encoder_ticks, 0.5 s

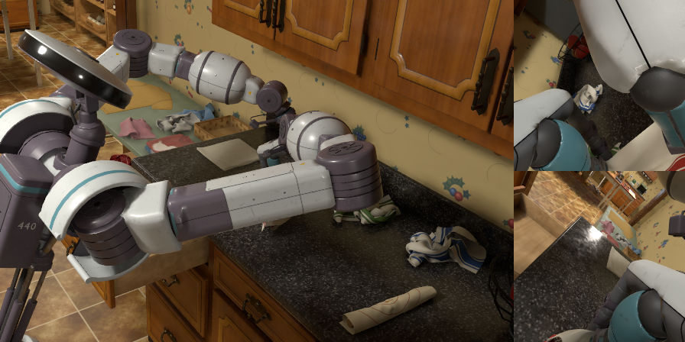R joints -46 143 67 108 108 -37 -24, 684 22 1088, 18 0 -98, 11 99 2, 0, tips 20 49 154, 29 64 155, 6 62 155. L joints -50 144 69 92 -74 38 150, 820 30 1087, 28 6 -96, -24 97 -1, 0, tips 20 -52 153, 32 -64 156, 5 -56 152. Torso joints 476. Base. Camera -338 -1154 1957, 56 68 -47, 79 -60 6
1528,3680,2811,3273,3276,1629,1776,0,20,49,154,29,64,155,6,62,155,1479,3692,2833,3098,1202,2479,3757,0,20,-52,153,32,-64,156,5,-56,152,476,0,0,2048

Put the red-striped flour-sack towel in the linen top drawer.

1531,3681,2809,3276,3273,1630,1784,0,25,85,138,29,39,143,7,49,148,1480,3689,2833,3100,1201,2478,3756,0,26,-84,138,28,-40,144,7,-49,149,476,-54,49,2048
